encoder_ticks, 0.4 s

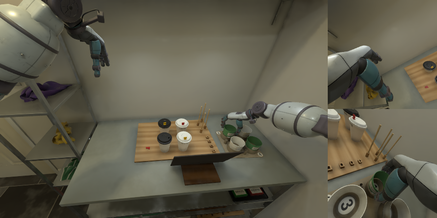R joints 82 63 -94 66 119 -38 -47, 747 -560 91, -1 1 -100, 85 52 -1, 75, tips 22 9 153, 34 105 154, 9 104 155. L joints 90 39 -47 100 56 -103 43, 743 196 561, 0 0 -100, -100 0 0, 119, tips 22 14 152, 30 -130 154, 6 -130 154. Torso joints 551. Base. Camera 139 -10 747, 81 -10 -58, -12 -99 0
2981,2767,980,2796,3406,1614,1519,75,22,9,153,34,105,154,9,104,155,3074,2491,1519,3186,2685,875,2536,119,22,14,152,30,-130,154,6,-130,154,551,0,0,2048

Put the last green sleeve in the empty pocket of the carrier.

2968,2761,986,2785,3411,1620,1507,74,21,9,153,34,104,154,10,104,155,3075,2491,1519,3186,2685,874,2536,119,22,14,152,30,-130,154,6,-130,154,551,0,0,2048
